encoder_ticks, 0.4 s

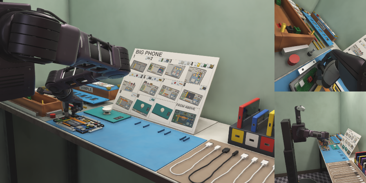R joints 76 -7 -112 95 29 -74 100, 412 195 5, 8 3 -100, 93 36 9, 8, tips 14 25 88, 15 54 91, 6 37 62, -8 34 56, -18 33 50. Torso joints 641. Base. Camera -247 -711 387, 74 63 -24, 65 -76 3
2910,1970,772,3130,2382,1208,3182,8,14,25,88,15,54,91,6,37,62,-8,34,56,-18,33,50,641,0,0,2048

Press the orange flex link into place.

2865,1978,790,3108,2348,1206,3151,10,15,23,92,15,55,91,6,37,61,-8,34,56,-18,33,49,640,0,0,2048
